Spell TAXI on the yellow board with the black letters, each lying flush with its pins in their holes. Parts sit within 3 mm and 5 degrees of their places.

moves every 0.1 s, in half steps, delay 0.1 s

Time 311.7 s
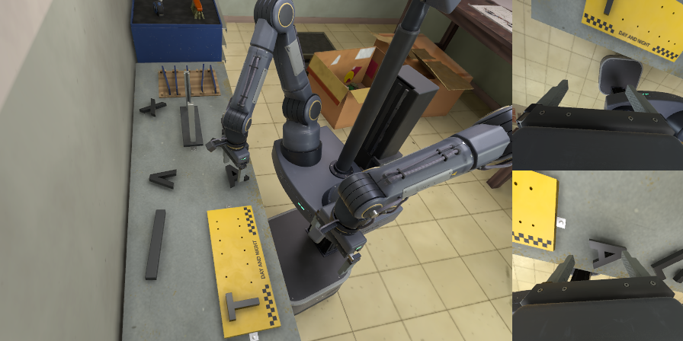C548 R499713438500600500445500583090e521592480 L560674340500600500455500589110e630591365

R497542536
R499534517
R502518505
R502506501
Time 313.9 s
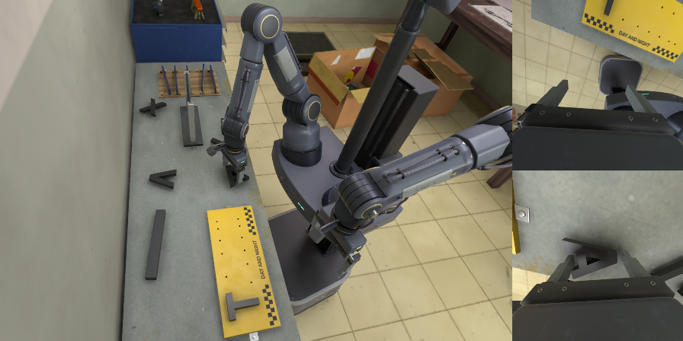C548 R499728444500600500444500583089e512597471 L560674340500600500455500589110e630591365

hold
hold
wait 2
R503476499
R503452493500496500500
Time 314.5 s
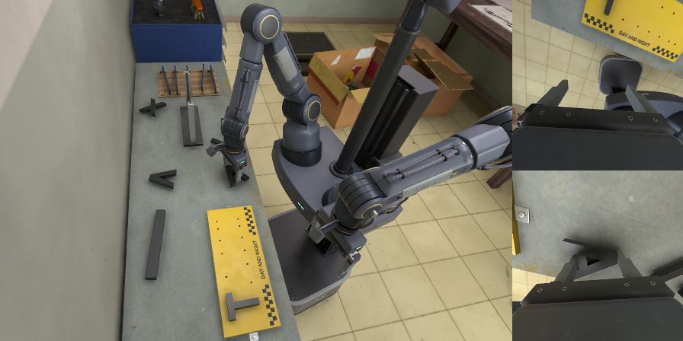C548 R499728443500600500444500583071e512597471 L560674340500600500455500589110e630591365

R503432473500490500500
R505430450500482500500
R504444423500474500500
R508464405500468500500
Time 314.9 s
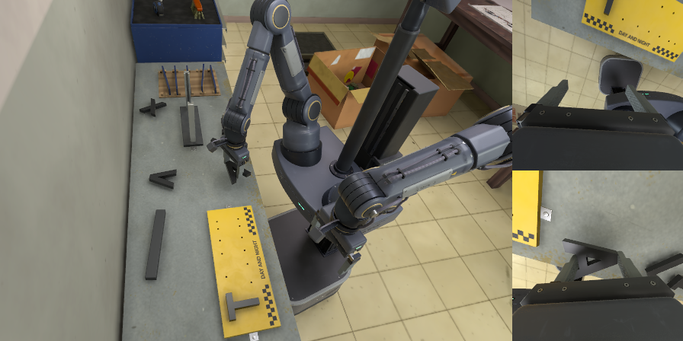C548 R500714436500600500437500577071e520592477 L560674340500600500455500589110e630591365

R506482393500464500500
R508494394500464500500
R507500391500462500500
R509500392498462499500
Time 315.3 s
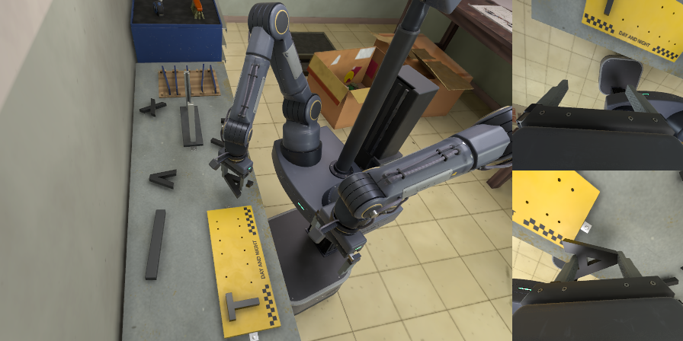C548 R501711414500600501419500559071e515596463 L560674340500600500455500589110e630591365

R509500392498462499500e471534432
R508498390498462499500
R506498393499464502500
R507498391499462502500
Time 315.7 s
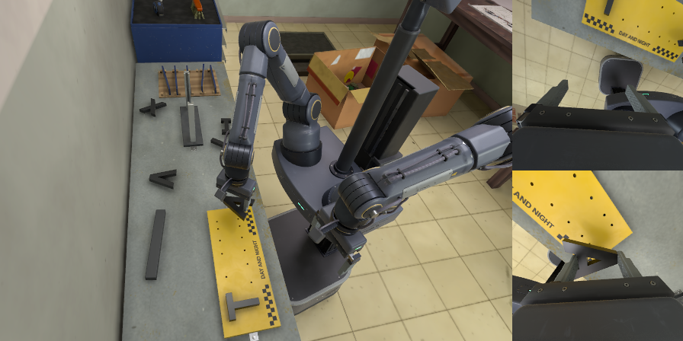C548 R502711391501600501406500534071e510604448 L560674340500600500455500589110e630591365

R508500394497462501500
R506500393498462499500
R507500391498462499500
R507502396500464500500
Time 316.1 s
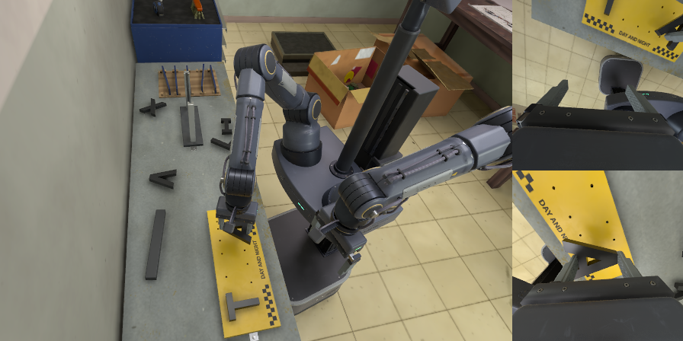C548 R504711368500600501400500508071e509614433 L560674340500600500455500589110e630591365

R507514400499466502500
R505528410497470501500
R503540434497478501500
R502544461498486499500
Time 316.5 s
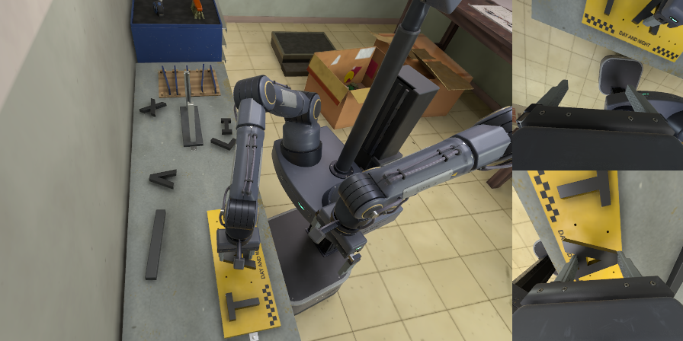C548 R505716348500600501401500484071e511627419 L560674340500600500455500589110e630591365

R501540483
R500528496497498501500
R499514502
hold
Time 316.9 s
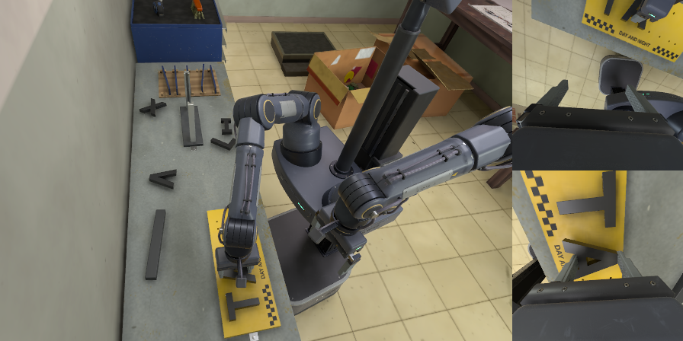C548 R505723344500600500402500480071e511632416 L560674340500600500455500589110e630591365

R501498503
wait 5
R500496504
hold
R501498503
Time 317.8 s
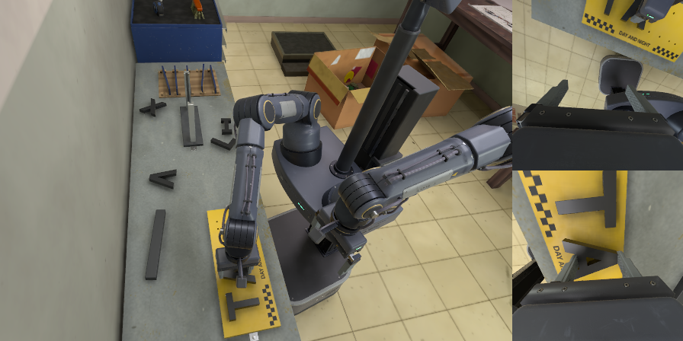C548 R505723345500600500402500480071e511632416 L560674340500600500455500589110e630591365

hold
R502500501
R502504501
R501508503
R501510503
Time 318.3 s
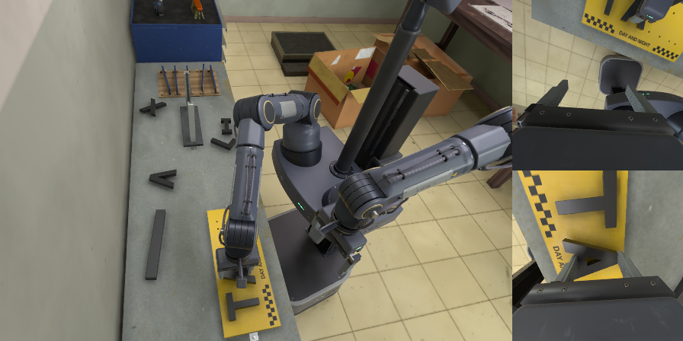C548 R505724344500600500402500480071e511632415 L560674340500600500455500589110e630591365

R501512503
R501516503
R501520503
R501522503
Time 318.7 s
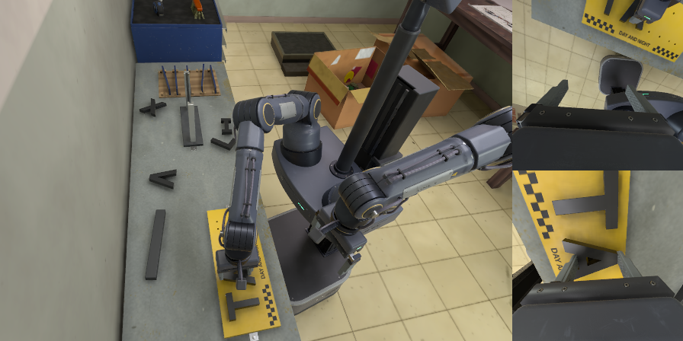C548 R505727344500600500402500480071e511634415 L560674340500600500455500589110e630591365

R501518503
hold
hold
R501510503500500500516
R501502503
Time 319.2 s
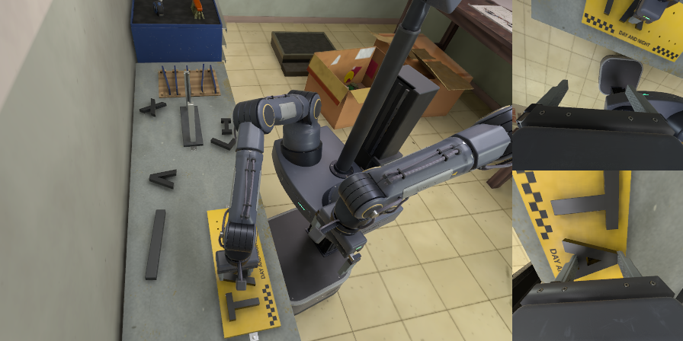C548 R505727344500600500402500480071e511634415 L560674340500600500455500589110e630591365

hold
hold
R501496503
hold
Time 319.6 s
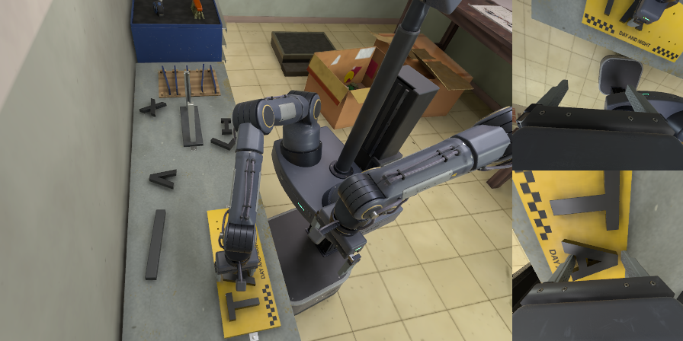C548 R505728344500600500402500480087e511634415 L560674340500600500455500589110e630591365

hold
hold
R499474506
R495450511500500500469
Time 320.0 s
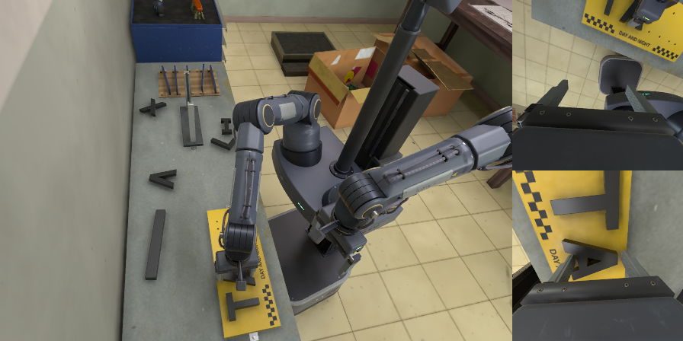C548 R505726345500600500402500480087e511633415 L560674340500600500455500589110e630591365

R485430528
R474430549500502500500
R458442573e472448568
R449466589500504500500e464456576
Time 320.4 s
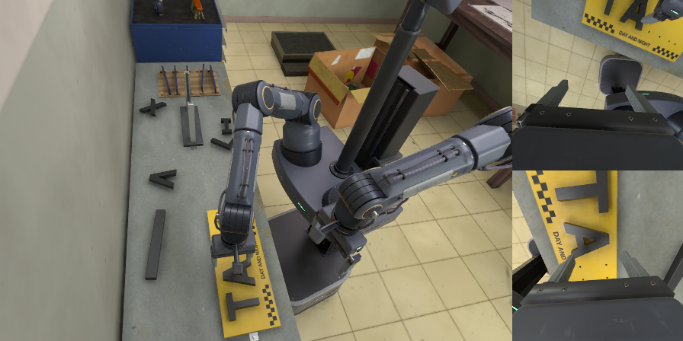C548 R500713353500600500402500481073e508623425 L560674340500600500455500589110e630591365

R443484599502504501500
R445494598502504501500
R444500602500504500500
R444500600500506500500
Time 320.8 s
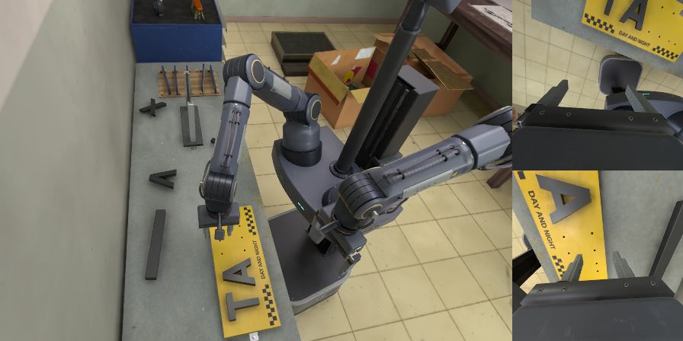C548 R488711374500600500401500484056e501615442 L560674340500600500455500589110e630591365

R444498600500506500500
R445498598501504498500
R444498602501506498500
R445500598500506500500
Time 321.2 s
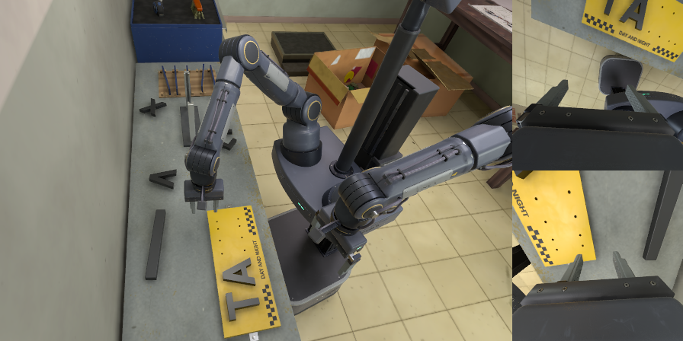C548 R476711394500600500401500488056e498611457 L560674340500600500455500589110e630591365

R447498599500506500500
R447498599502506501500
R445498598502506501500
R447498599500506500500
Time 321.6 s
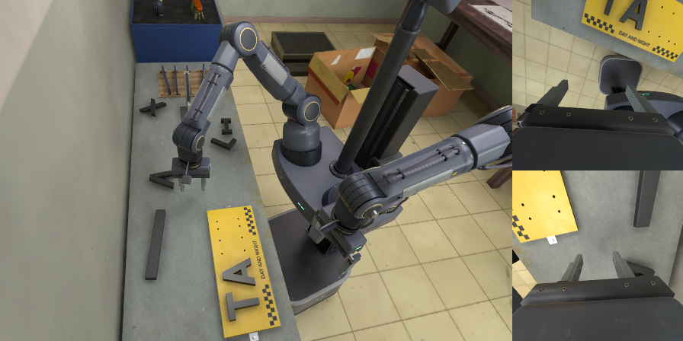C548 R465711414500600500400500492056e498608470 L560674340500600500455500589110e630591365

R445498603500506500500
R446498601500506500500
R446500601500508500500
R446500601500510500500
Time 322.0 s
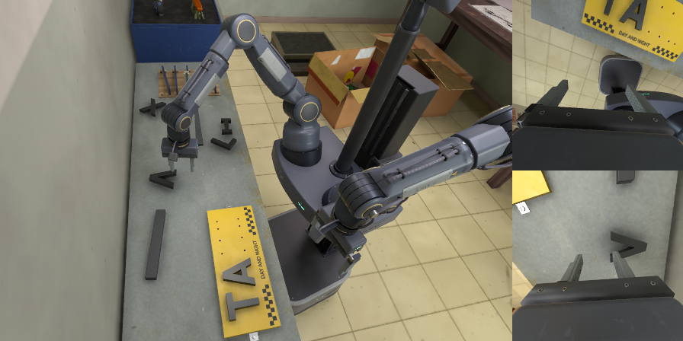C548 R453711435501600500400501497056e498608482 L560674340500600500455500589110e630591365

R448498602502510501500e499510550
R449498600502508501500
R450498602499510502500
R450498602499510502500
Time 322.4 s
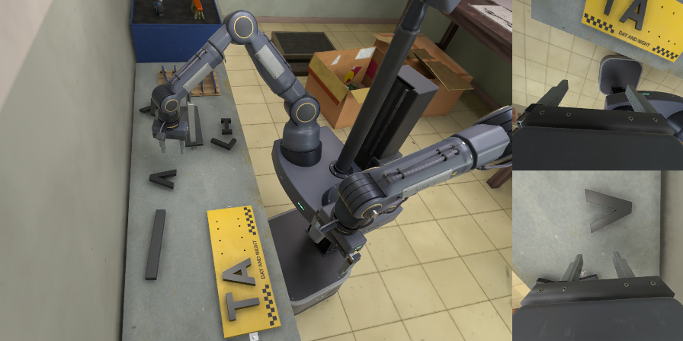C548 R443711454500600500400500502056e498610490 L560674340500600500455500589110e630591365

R452498601500510500500
R452500603502512501500
R452500603502512501500
R454498602500512500500
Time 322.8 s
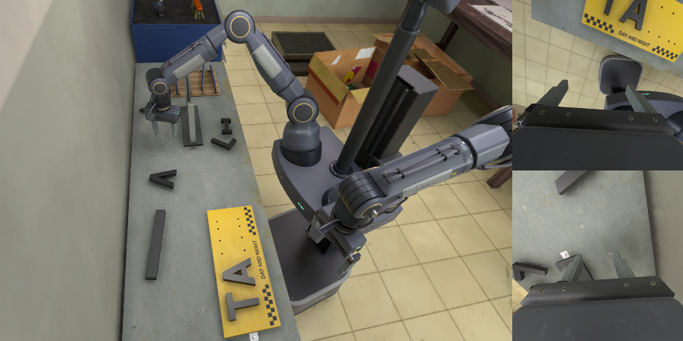C548 R433711475500600500401500511056e497613497 L560674341500600500455500589110e630591365

R454498602500512500500
R454498602499514502500
R453500604500514500500
R457498601500514500500
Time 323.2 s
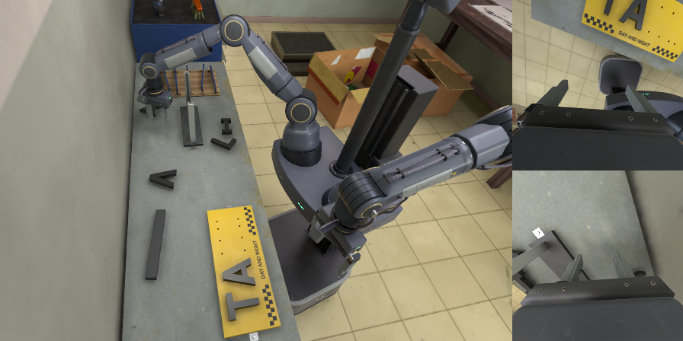C548 R423711496500600500402500520056e494619504 L560674341500600500455500589110e630591365

R455498605502514501500
R457500606502514501500
R460506600502514501500
R461514592501512503500
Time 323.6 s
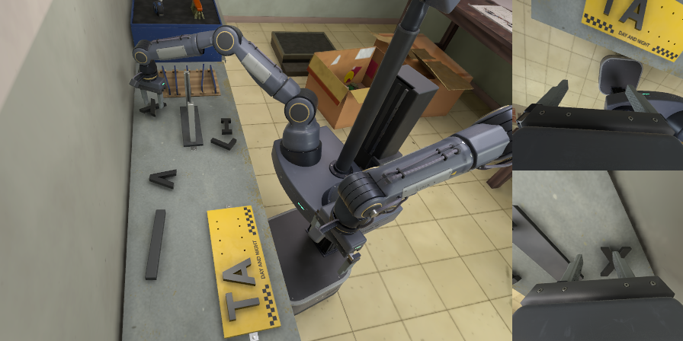C548 R413712521501600500405501531056e487634509 L560674341500600500455500589110e630591365

R467528573501510503500
R478540554500508500500
R489540530
R496532514
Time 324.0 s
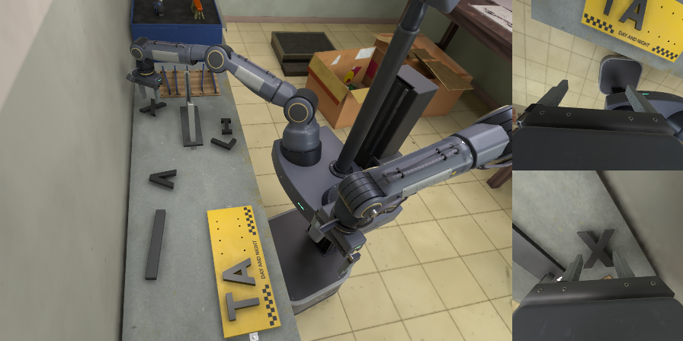C548 R407719532501600500407501536056e482652510 L560674341500600500455500589110e630591365

R498514504501500503500
hold
hold
hold
hold
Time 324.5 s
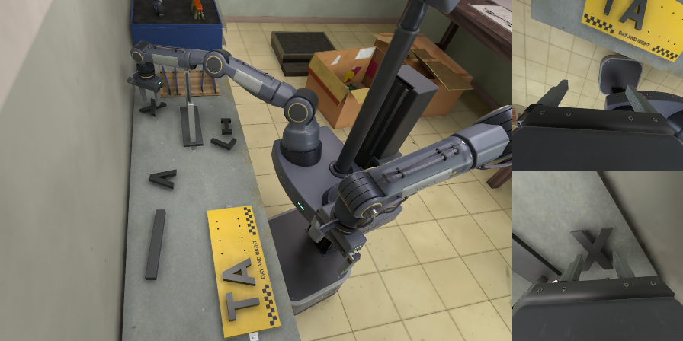C548 R407721533500600500407500536056e481653510 L560674341500600500455500589110e630591365

hold
R503496497
R504496495
hold
hold
